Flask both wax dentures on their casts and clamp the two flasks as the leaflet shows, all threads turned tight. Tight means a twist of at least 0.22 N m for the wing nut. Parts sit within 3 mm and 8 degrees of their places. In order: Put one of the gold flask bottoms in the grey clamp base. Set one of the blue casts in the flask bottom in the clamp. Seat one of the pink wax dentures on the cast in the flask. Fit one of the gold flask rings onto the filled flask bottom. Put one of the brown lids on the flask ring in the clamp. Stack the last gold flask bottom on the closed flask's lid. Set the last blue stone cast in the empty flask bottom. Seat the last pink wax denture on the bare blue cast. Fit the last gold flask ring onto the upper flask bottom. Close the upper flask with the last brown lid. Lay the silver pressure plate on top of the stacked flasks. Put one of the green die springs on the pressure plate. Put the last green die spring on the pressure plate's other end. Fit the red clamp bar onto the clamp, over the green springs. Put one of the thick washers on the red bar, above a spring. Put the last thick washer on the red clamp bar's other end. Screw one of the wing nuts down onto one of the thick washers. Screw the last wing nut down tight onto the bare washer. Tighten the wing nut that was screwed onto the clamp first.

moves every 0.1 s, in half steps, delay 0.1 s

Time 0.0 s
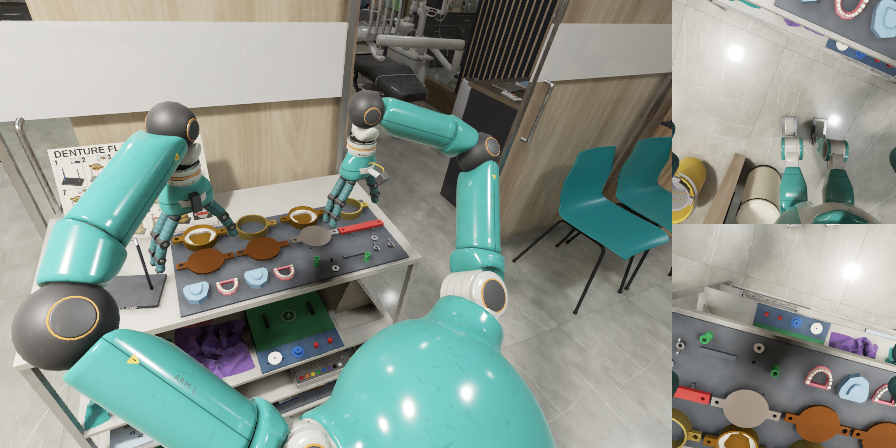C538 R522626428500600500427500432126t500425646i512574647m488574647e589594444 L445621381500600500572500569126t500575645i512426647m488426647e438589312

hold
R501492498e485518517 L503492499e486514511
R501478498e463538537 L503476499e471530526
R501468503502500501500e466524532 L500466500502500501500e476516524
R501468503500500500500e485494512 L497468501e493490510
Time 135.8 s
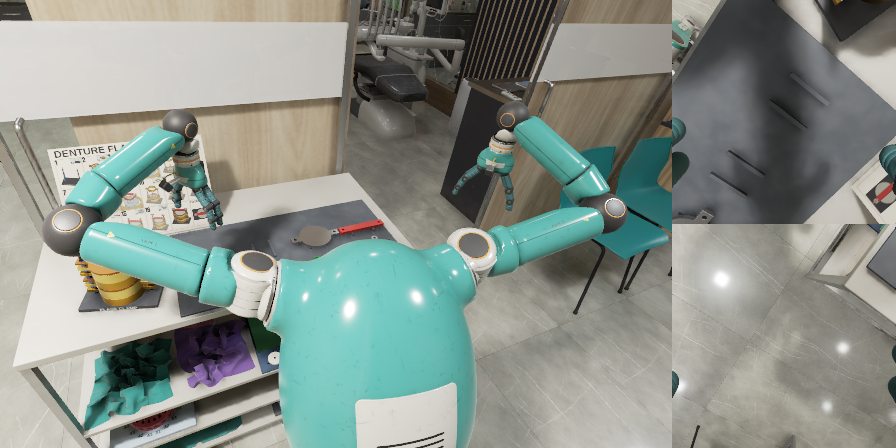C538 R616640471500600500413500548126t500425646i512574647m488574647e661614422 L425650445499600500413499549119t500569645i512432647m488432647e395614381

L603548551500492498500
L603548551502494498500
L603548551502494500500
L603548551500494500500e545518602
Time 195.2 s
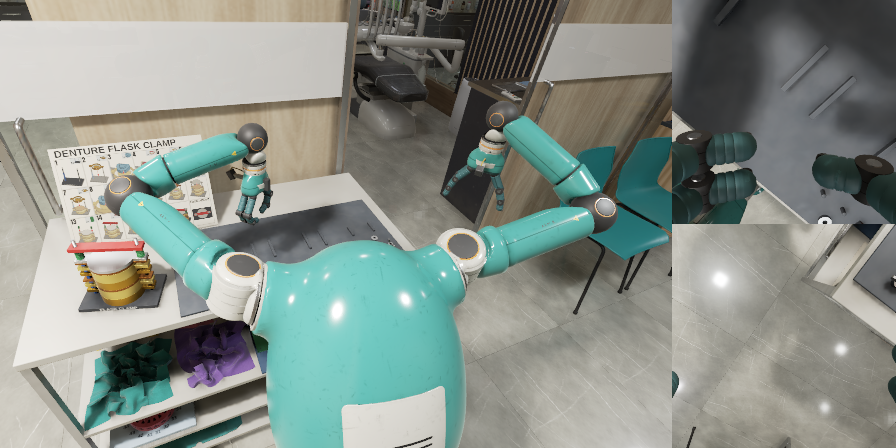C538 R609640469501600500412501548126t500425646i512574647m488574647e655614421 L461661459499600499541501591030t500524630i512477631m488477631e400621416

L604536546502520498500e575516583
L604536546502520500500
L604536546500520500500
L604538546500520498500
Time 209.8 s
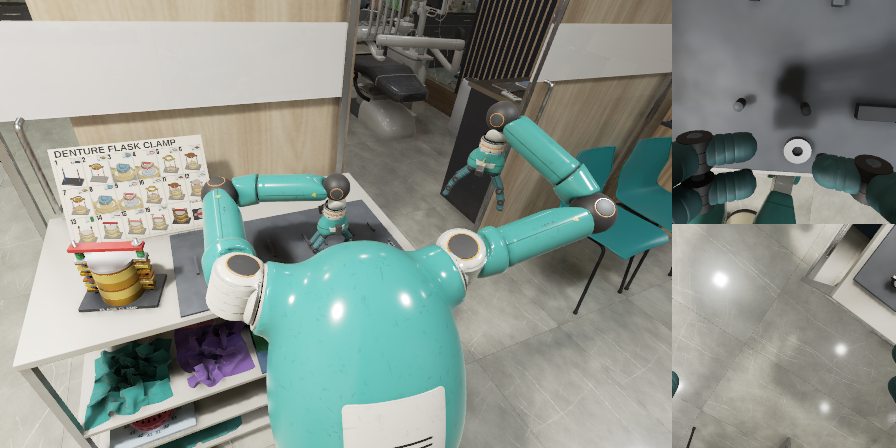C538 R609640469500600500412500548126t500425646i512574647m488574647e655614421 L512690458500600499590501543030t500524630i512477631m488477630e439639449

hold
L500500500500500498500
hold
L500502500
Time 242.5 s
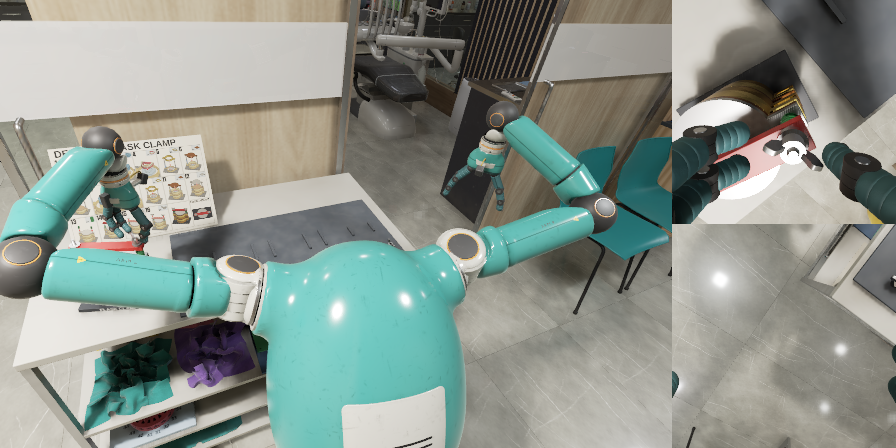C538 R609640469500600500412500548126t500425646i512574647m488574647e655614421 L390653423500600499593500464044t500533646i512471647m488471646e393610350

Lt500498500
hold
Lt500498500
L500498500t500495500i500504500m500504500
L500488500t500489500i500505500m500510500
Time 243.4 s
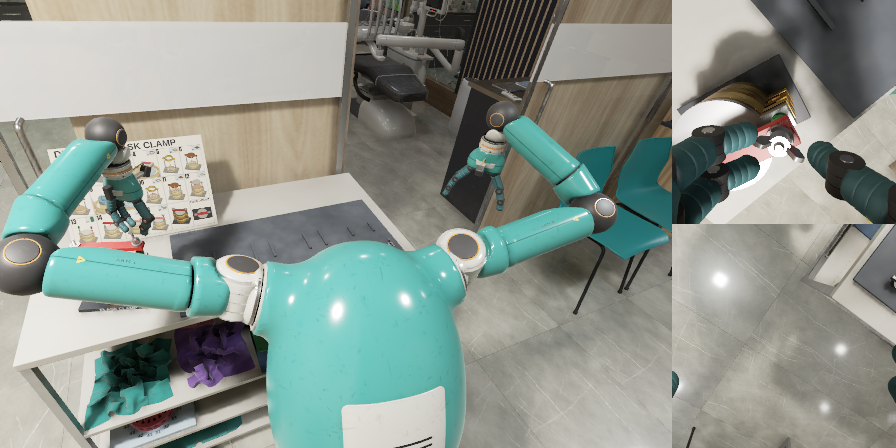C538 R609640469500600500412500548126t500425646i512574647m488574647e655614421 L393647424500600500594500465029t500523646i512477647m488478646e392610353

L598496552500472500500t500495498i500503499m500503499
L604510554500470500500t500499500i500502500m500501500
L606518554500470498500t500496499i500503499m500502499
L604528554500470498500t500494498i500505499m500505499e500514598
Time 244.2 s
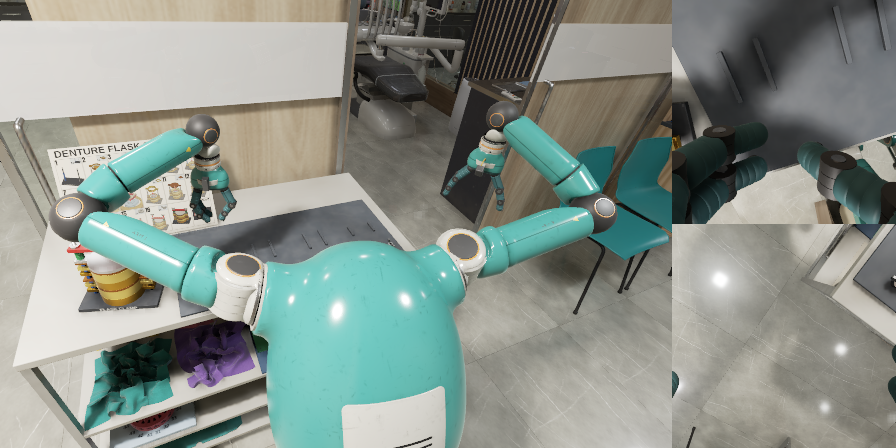C538 R609640469500600500412500548126t500425646i512574647m488574647e655614421 L436653447499600499600501506020t500518645i512482647m488482646e390617393

L598546550500472498500e540518599
L598546552502472500500e550514596
L598546550502472500500e560516594
L598546550502470498500e565518588
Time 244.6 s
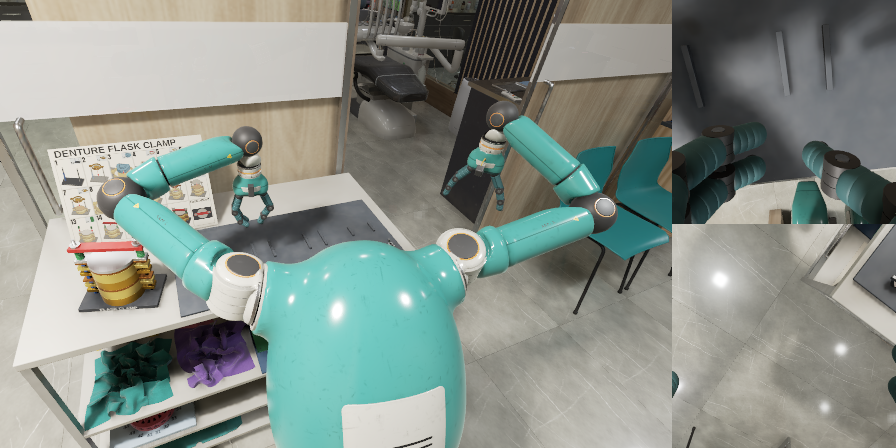C538 R609640469500600500412500548126t500425646i512574647m488574647e655614421 L458663459499600499596501527022t500520646i512481647m488481646e400621416

L598546550502470498500
L598546550500472500500
L600546550500472500500
L598546550502472500500
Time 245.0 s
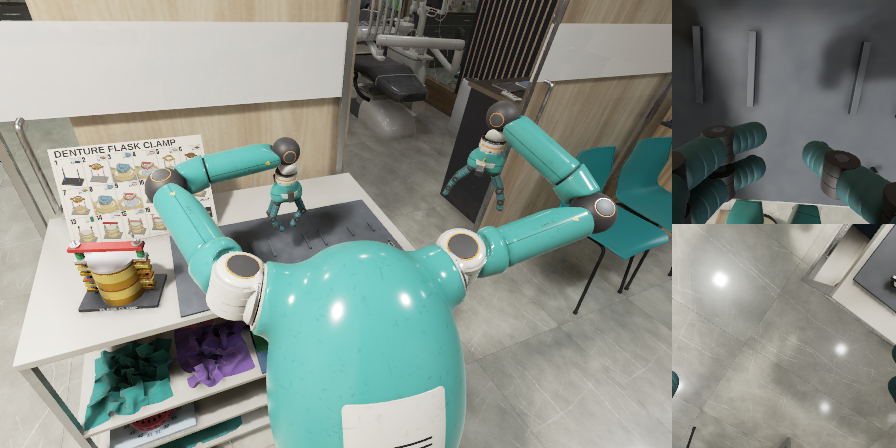C538 R609640469500600500412501548126t500425646i512574647m488574647e655614421 L480674470500600499588501547022t500520646i512481647m488481646e416625435

L596546550502474498500
L586540545502476498500
L569532535502480500500
L549522524502486500500
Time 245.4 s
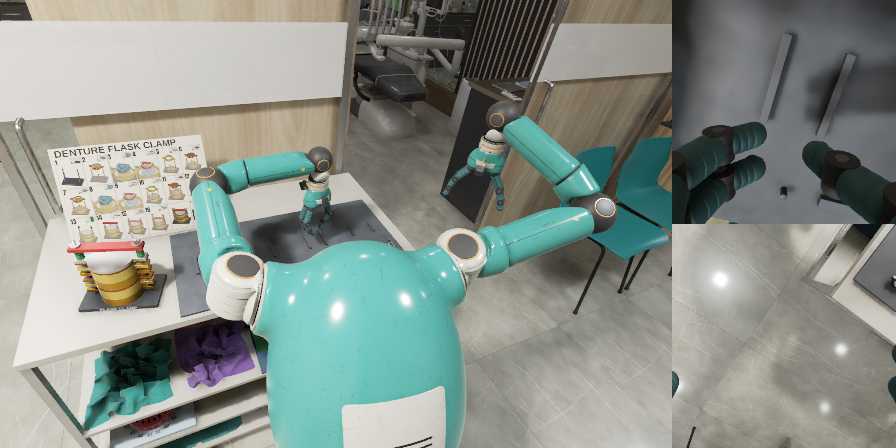C538 R609640469500600500412501548126t500425646i512574647m488574647e655614421 L501684481500600499577501564022t500520646i512481647m488481646e435631447

L529512515502492498500
L512506508
hold
L498500500500500500500
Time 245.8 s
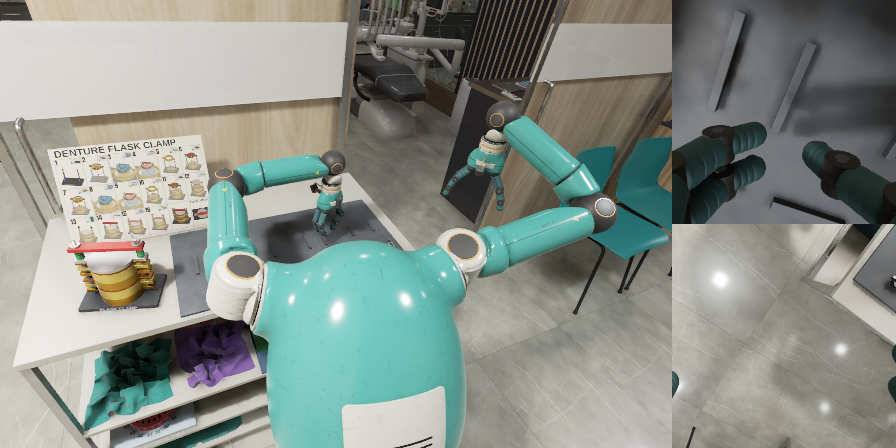C538 R609640469500600500412500548126t500425646i512574647m488574647e655614421 L508687484500600500572500570022t500520646i512481647m488481646e442632450

hold
L500500500 B500500499
B501498491
B502494475
B503490458
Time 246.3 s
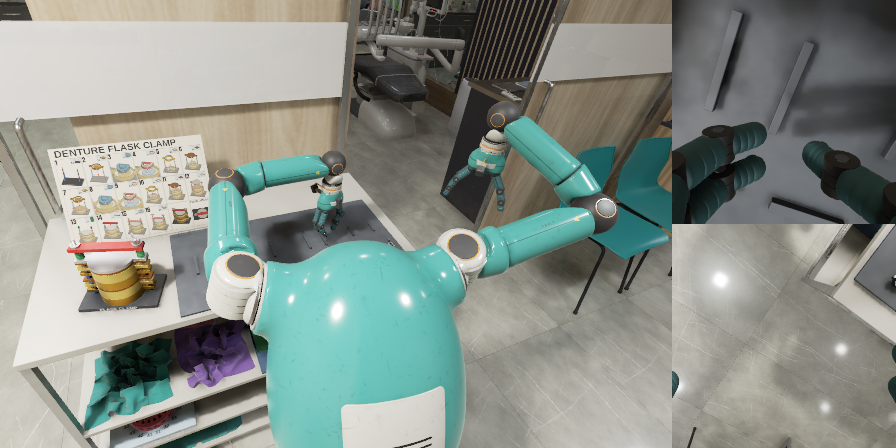C538 R610639469500600500412500548126t500425646i512574647m488574647e655614420 L509687485500600500573500569022t500520646i512481647m488481646e443633451

B504488446
B504486438
B504485435
B504486438
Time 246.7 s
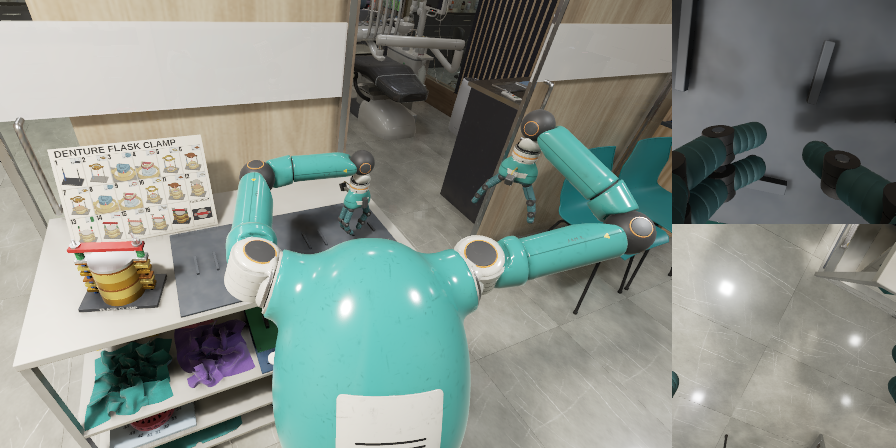C538 R630640457500600500421500561126t500425646i512574647m488574647e667614402 L533687489500600500582500557022t500520646i512481647m488481646e462633466

B504488447
B503491459
B501495475
B500498491
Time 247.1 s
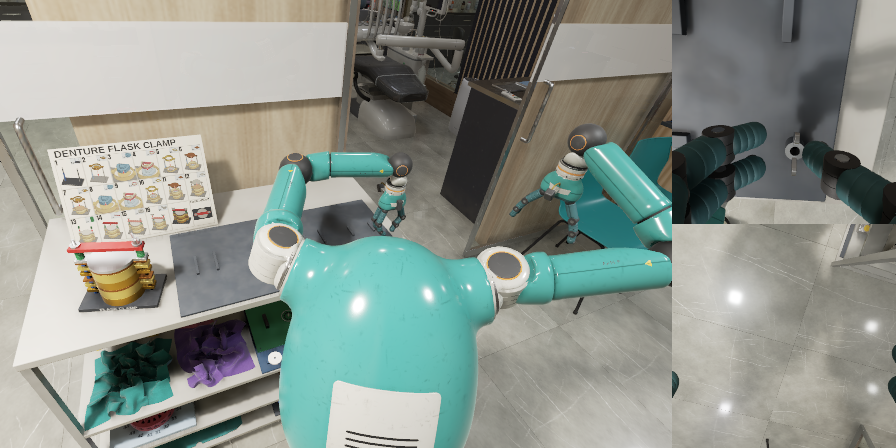C538 R649640442500600500432500574126t500425646i512574647m488574647e676614381 L558687489500600500591500542022t500520646i512481647m488481646e485633478

hold
hold
hold
hold
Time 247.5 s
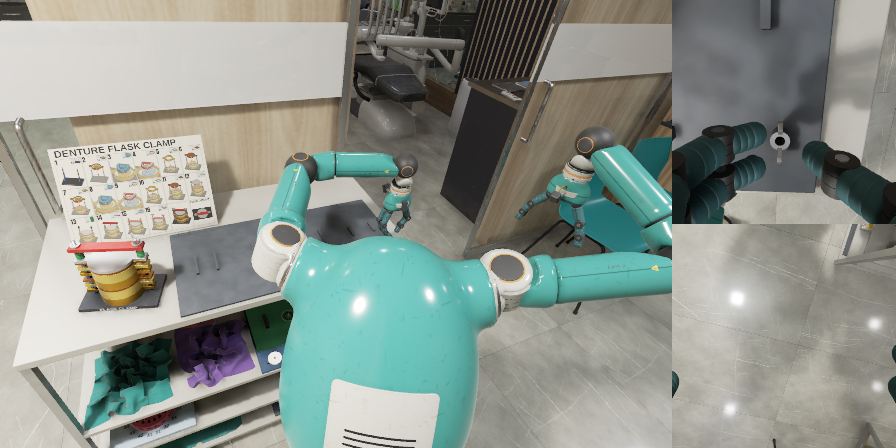C538 R650640440500600500433500575126t500425646i512574647m488574647e677614379 L560687489500600500591500541022t500520646i512481647m488481646e487633479

L503508492
L507520486500498500500
L507538486
L506548489
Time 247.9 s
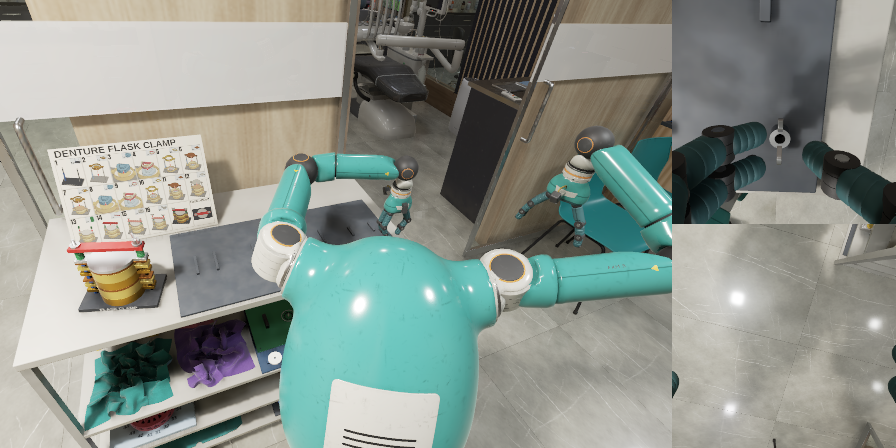C538 R650640440500600500433500575126t500425646i512574647m488574647e677614379 L561689487500600500591500541022t500520646i512481647m488481646e487634479

L503542492
L501528497
hold
hold
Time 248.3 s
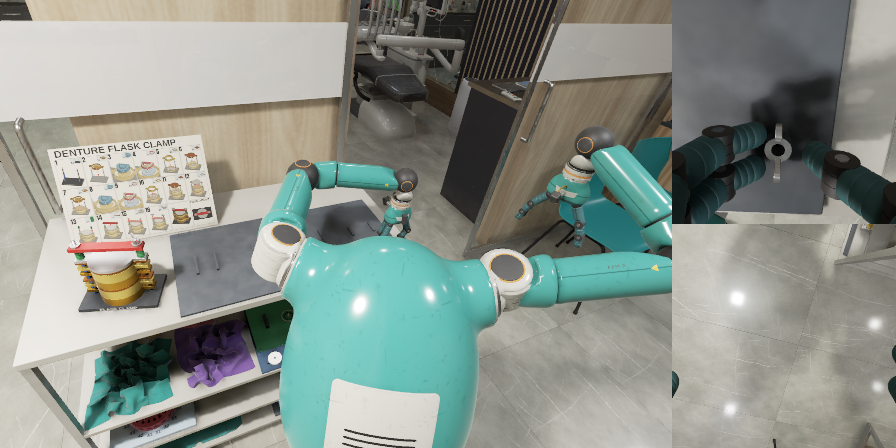C538 R650640440500600500433500575126t500425646i512574647m488574647e677614379 L562698486500600500591500542022t500520646i512481647m488481646e488638479

L500500500
hold
Lt500495500i500504500m500504500
Lt500494500i500505500m500505500
Lt500494500i500505500
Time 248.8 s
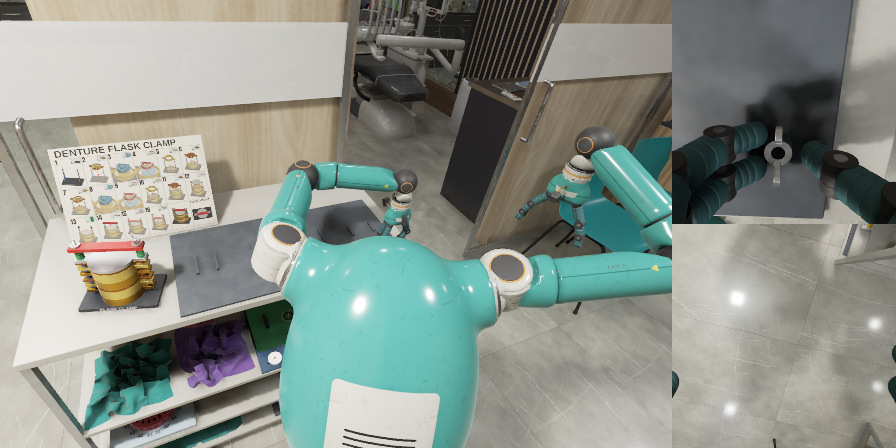C538 R650640440500600500433500575126t500425646i512574647m488574647e677614379 L562699486500600500591500542018t500518646i512483647m488483647e488639479

Lt500494500i500505500m500505500
Lt500494500i500505500m500505500
Lt500499500i500501500m500505500
Lt500496498i500503499m500502499
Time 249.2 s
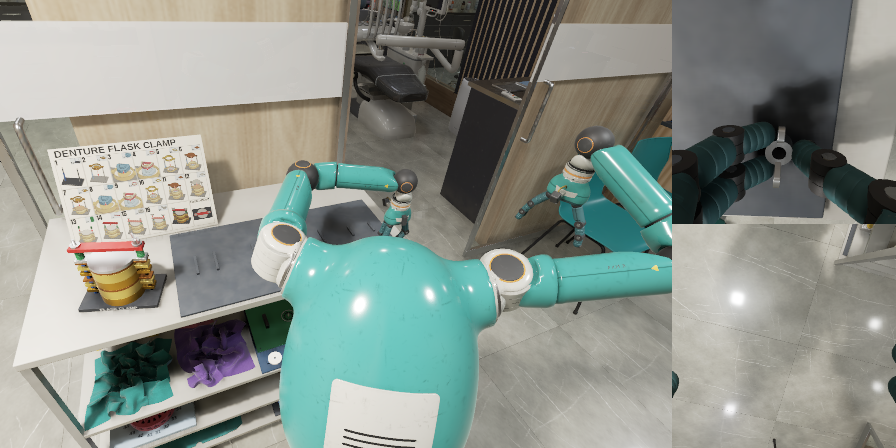C538 R650640440500600500433500575126t500425646i512574647m488574647e677614379 L562698486500600500591500542009t500513647i512486647m488487647e488639479

Lt500491496i500507497m500505498
Lt500486494i500510496m500508496
Lt500488494
Lt500489495i500510496
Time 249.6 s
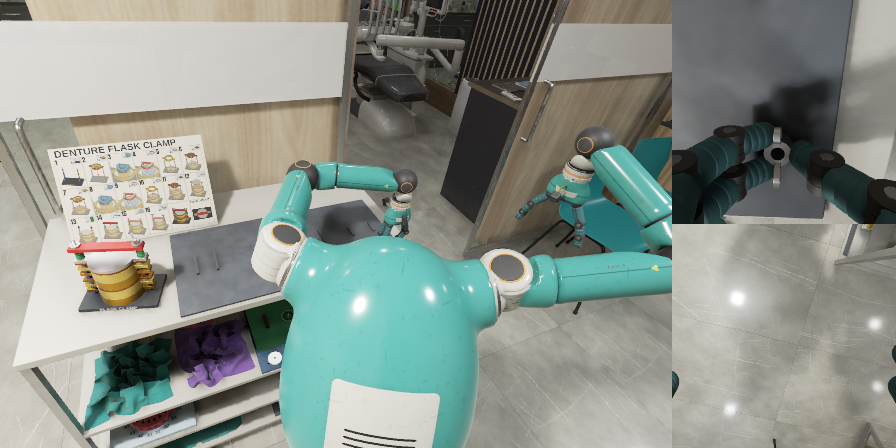C538 R650640440500600500433500575126t500425646i512574647m488574647e677614379 L562699486500600500591500542006t500511645i512487647m488488646e488639479

Lt500491497i500509497m500507498
hold
hold
Lt500491496i500508497
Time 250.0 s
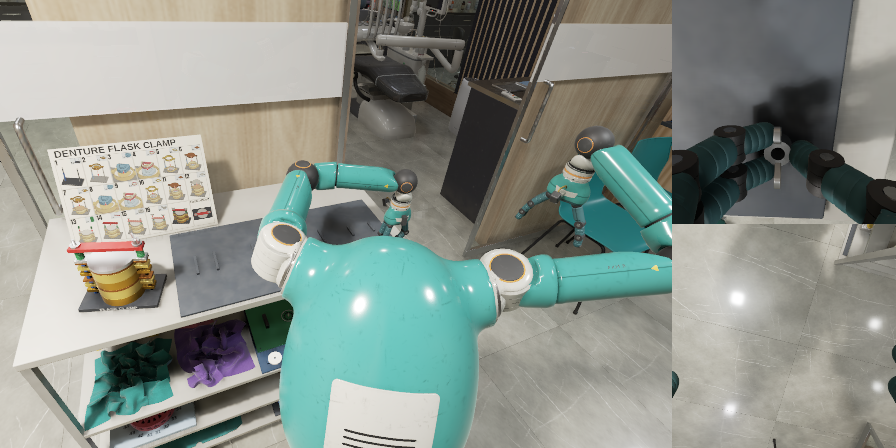C538 R650640440500600500433500575126t500425646i512574647m488574647e677614379 L562699486500600500591500542006t500511646i512487647m488488647e488639479

L500498500
L501488502
L498474501500498500500
L486452502500490500500
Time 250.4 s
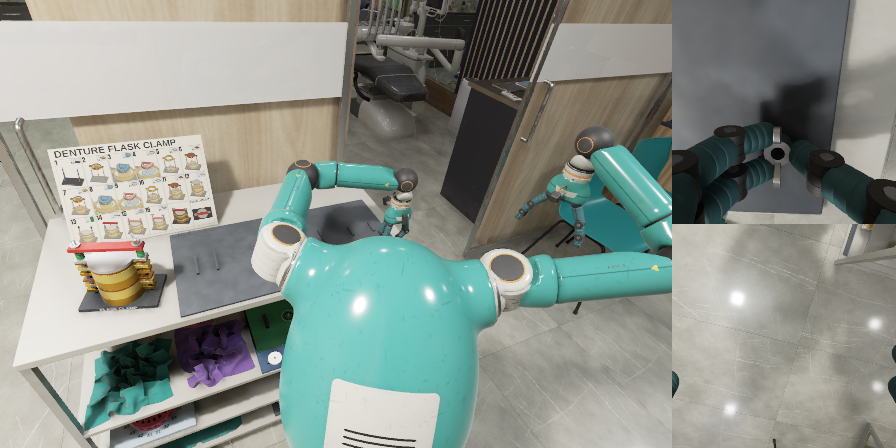C538 R650640440500600500433500575126t500425646i512574647m488574647e677614379 L562697486500600500591500542006t500511646i512487647m488488647e488638479

L470438501500480500500
L439442505500460500500
L407454505498440501500
L391460508498428501500t500490496i500509497m500507497
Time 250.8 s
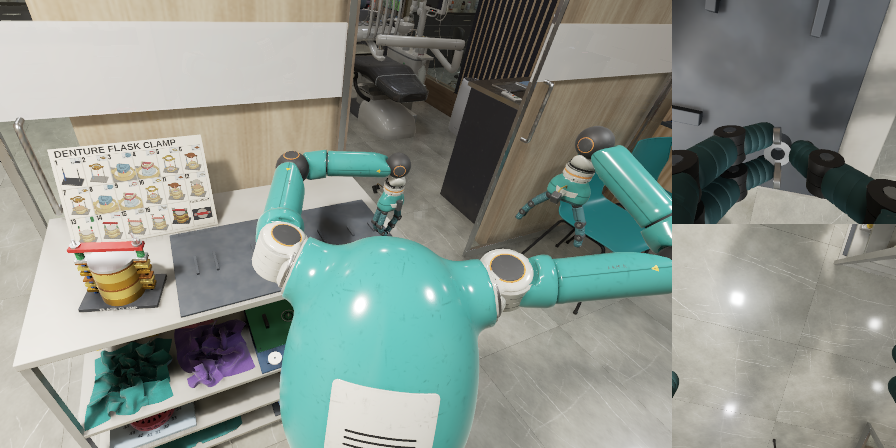C538 R650640440500600500433500575126t500425646i512574647m488574647e677614379 L552685487500600500579500562006t500511646i512487647m488488647e481632479

L388462507501426502500t500489495i500510496m500508496
L388462507501426502500t500488495i500511496m500509496
L386462507498424501500t500487494m500509496
L386462507498424501500
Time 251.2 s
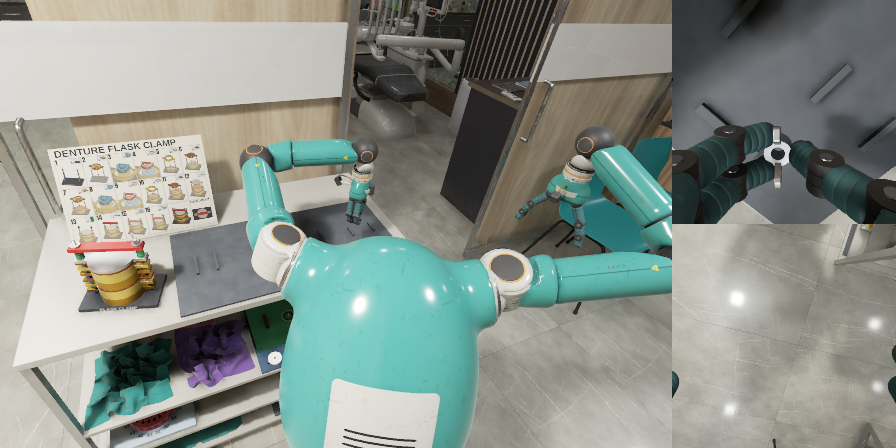C538 R650640440500600500433500575126t500425646i512574647m488574647e677614379 L527676488500600501533499594006t500511646i512487647m488489646e457627474

L388462507498424501500e409466446
L388460507498426501500
L388460507498426501500t500489495i500510496m500508497
L387462505498424501500t500491497i500509497m500506498
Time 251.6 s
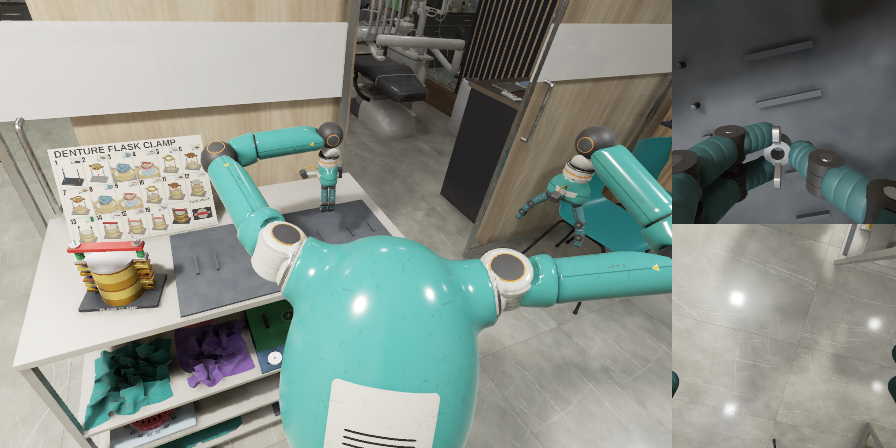C538 R650640440500600500433500575126t500425646i512574647m488574647e677613379 L502667489500600500476500597006t500511645i512487647m488489646e436620462

L388462507499426503500
L386462507499426503500t500491496
L388462507500424500500
L388462507500424500500
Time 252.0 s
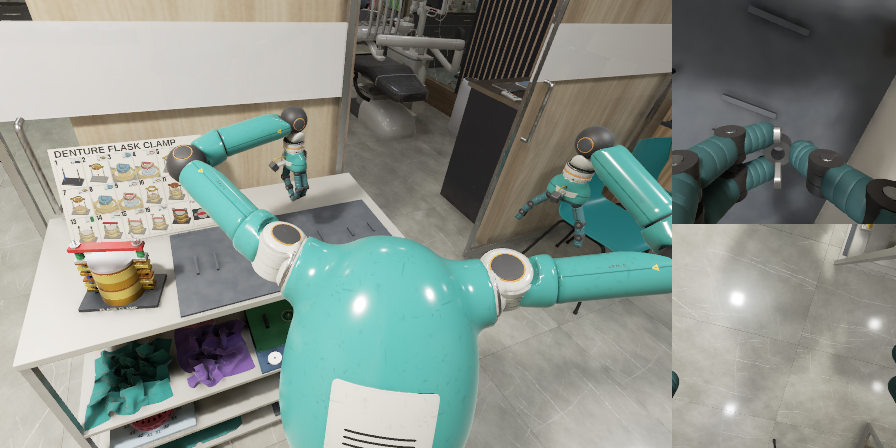C538 R650640440500600500433500575126t500425646i512574647m488574647e677614379 L477659490500600500427500568006t500511646i512487647m488489646e421616447

L388462507499426503500
L389462508499426503500i500509496m500507497
L389462508501426502500t500489496i500510496m500508497
L390462506500428500500t500491496i500509496m500507497
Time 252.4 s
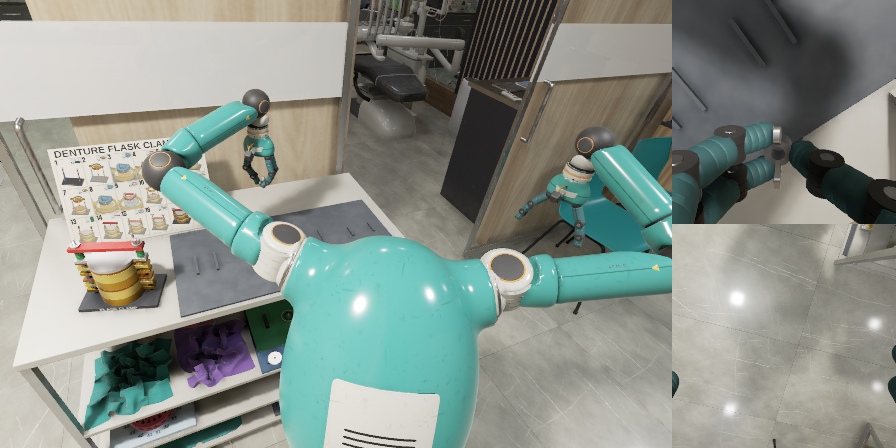C538 R650640440500600500433500575126t500425646i512574647m488574647e677614379 L452650492500600499401500516006t500511646i512487647m488489646e414614434

L395464506500430500500t500490495
L412470506499440503500
L431476504499454503500t500489495i500510496m500508497
L454484504501468502500t500488495i500511496
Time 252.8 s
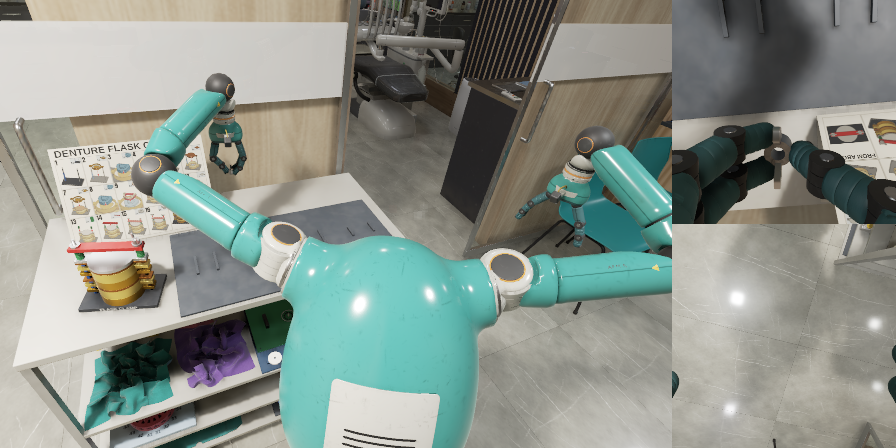C538 R650640440500600500433500575126t500425646i512574647m488574647e677614379 L430643492500600499405500468006t500511645i512487647m488489646e411613427

L472490501501480502500t500491497i500508497m500506498
L487496501
hold
hold
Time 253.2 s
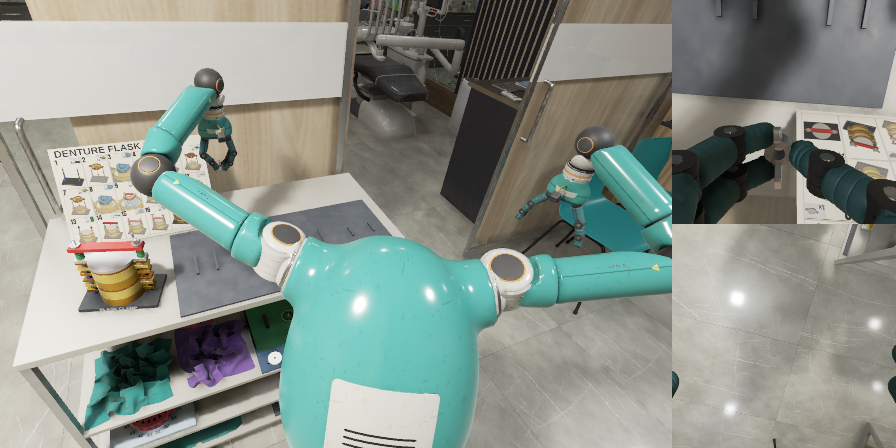C538 R650640440500600500433500575126t500425646i512574647m488574647e677614379 L425641493500600499410500456006t500511646i512487647m488489646e411613427

hold
B500501504
B499503514
B498507527
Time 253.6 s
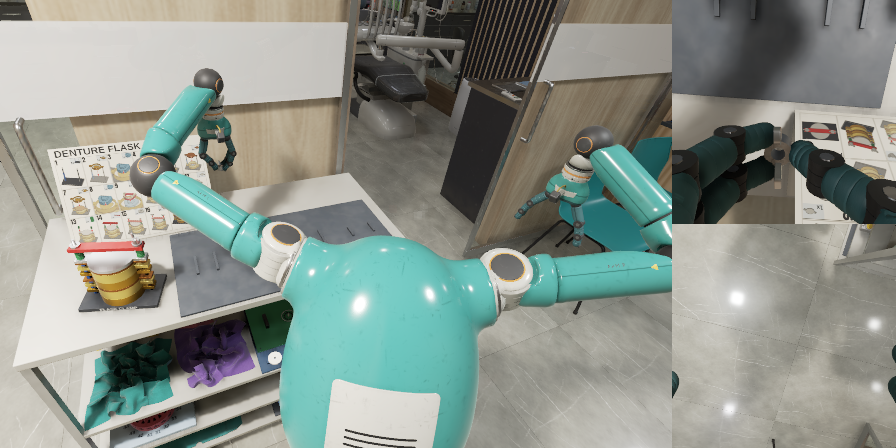C538 R649640441500600500433500574126t500425646i512574647m488574647e676614380 L424641492499600499411499455006t500511646i512487647m488489646e410613426

B497510541
B495513553
B494515562
L499498498 B494517567
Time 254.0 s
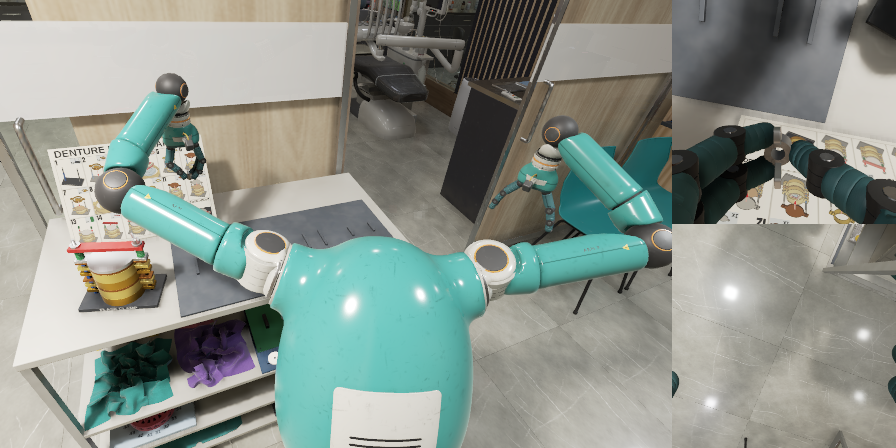C538 R634640454500600500423500564126t500425646i512574647m488574647e670614395 L403641474500600499417499443006t500511646i512487647m488489646e401613410

B494517571
B494517571
B495516568
B495515563
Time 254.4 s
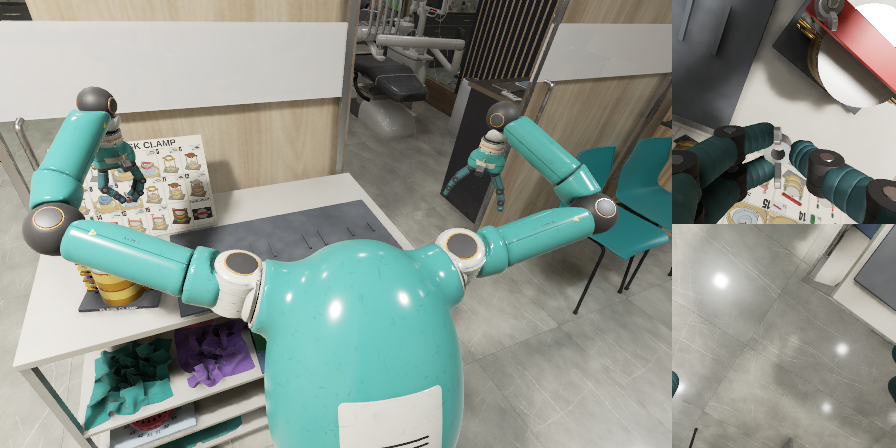C538 R605640471500600500411501546126t500425646i512574647m488574647e654613420 L376641440500600499432499427006t500511646i512487647m488489646e388613377

B495513554
B496510543
B498507530
B499504516
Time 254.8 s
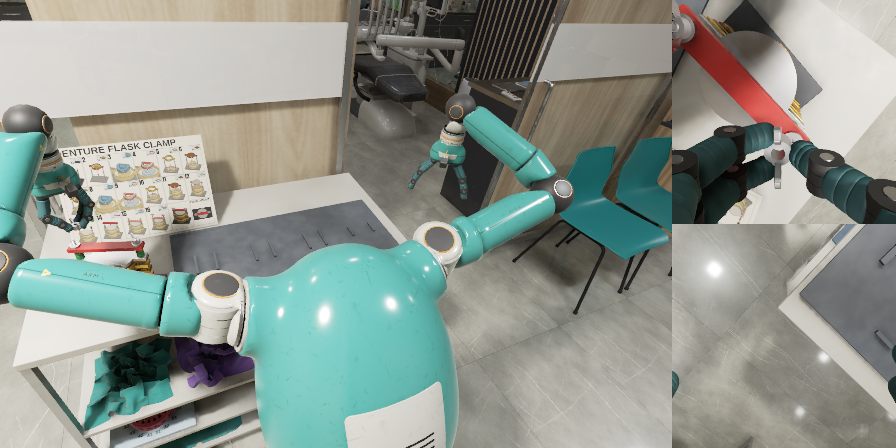C538 R584639478501600500405501532126t500425646i512574647m488574647e638613437 L362641412500600499444500417006t500511646i512487647m488489646e383613350

hold
hold
hold
hold
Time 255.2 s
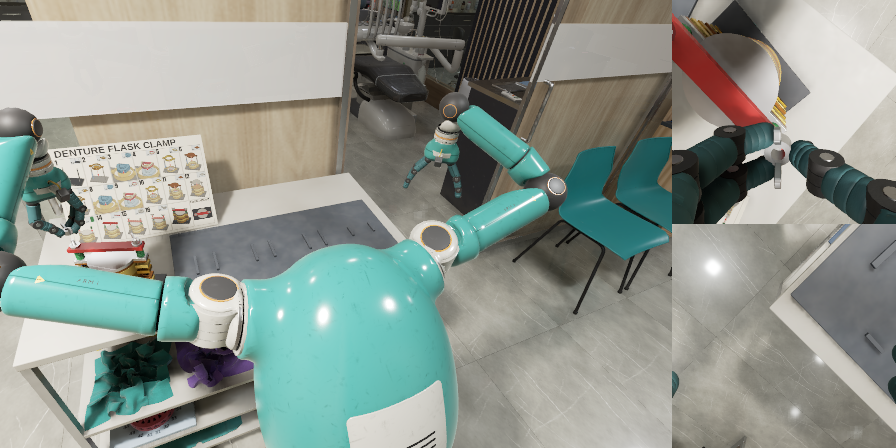C538 R582640479500600500405500530126t500425646i512574647m488574647e635614440 L361641410500600499445499417006t500511646i512487647m488489646e383613345

hold
L495500505
L490500511
L483500520
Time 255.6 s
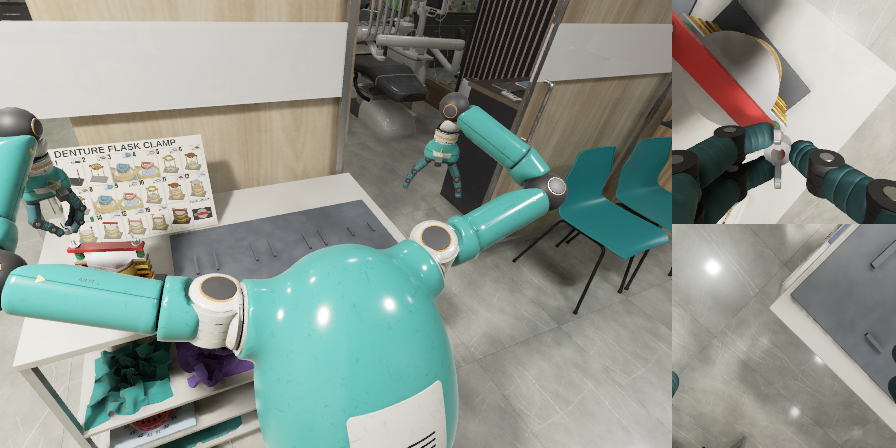C538 R582640479500600500405500530126t500425646i512574647m488574647e636614440 L360641410500600499445499416006t500511646i512487647m488489646e382613346

L478498525500502500500
L481498521
L488500514
L493500507
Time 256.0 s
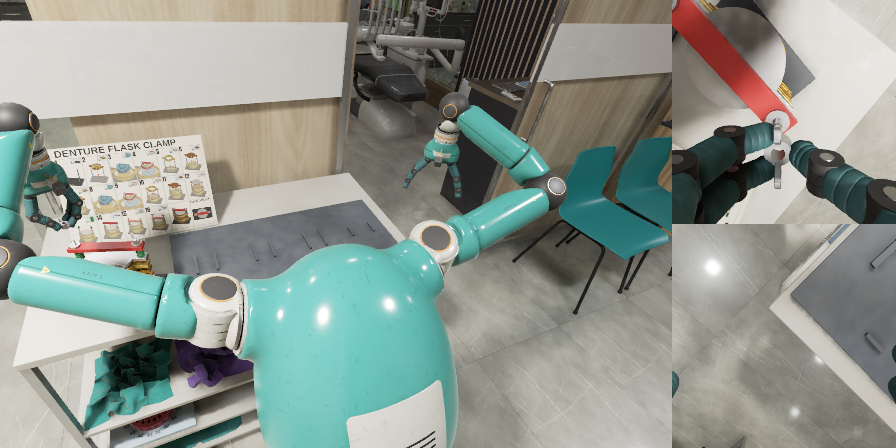C538 R581640479500600500405500530126t500425646i512574647m488574647e636614440 L356641415501600499444499417006t500511646i512487647m488489646e382614352

hold
hold
L500508500
L500520500
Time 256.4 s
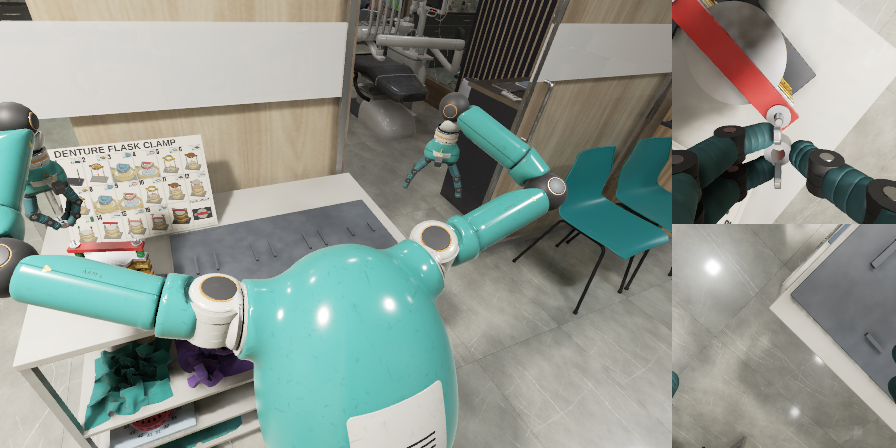C538 R582640479500600500405500530126t500425646i512574647m488574647e636614440 L356641415500600499444499417006t500511646i512487647m488489646e382614353

L500534500
L502540502
L502534502
L500524500
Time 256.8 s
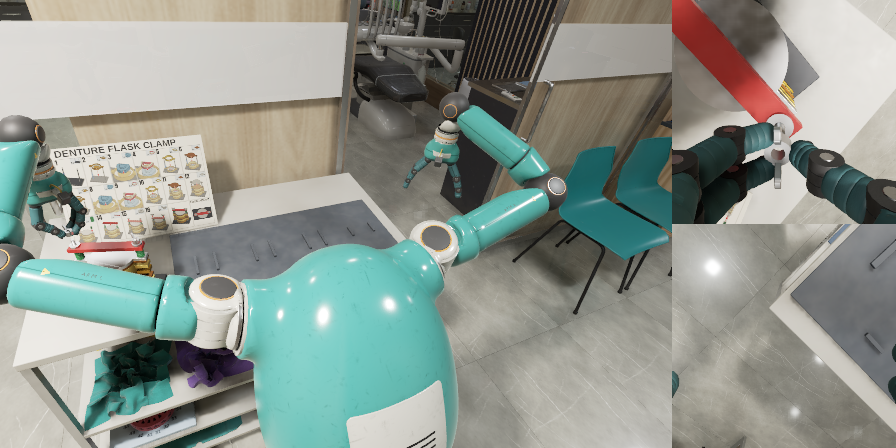C538 R581640479500600500405500530126t500425646i512574647m488574647e636614440 L356648416500600499444499417006t500511646i512487647m488489646e381615351

hold
L500504500
L500500500
hold
hold
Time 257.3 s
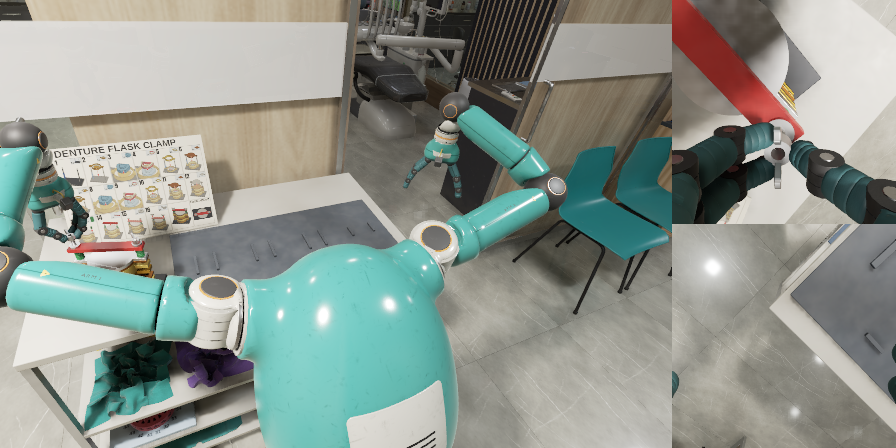C538 R582640479500600500405500530126t500425646i512574647m488574647e636614440 L356651416500600499444499417006t500511646i512487647m488489646e381615350

L500500500
L500502500
L500508500
L500510500
L500508500
hold
